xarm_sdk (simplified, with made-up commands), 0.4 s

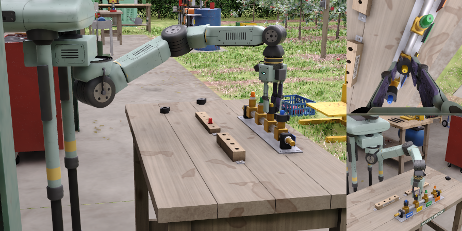R 834 29 114, 0 0 -100, 85 52 0, 33. Base. Camera 473 -1619 518, 1 97 -26, 100 -1 -1
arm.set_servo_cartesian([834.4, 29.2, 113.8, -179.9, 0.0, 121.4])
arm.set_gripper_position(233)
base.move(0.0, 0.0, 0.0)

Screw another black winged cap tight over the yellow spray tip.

arm.set_servo_cartesian([834.3, 29.2, 113.7, -179.9, 0.0, 73.5])
arm.set_gripper_position(171)
base.move(-0.1, 0.1, 0.0)
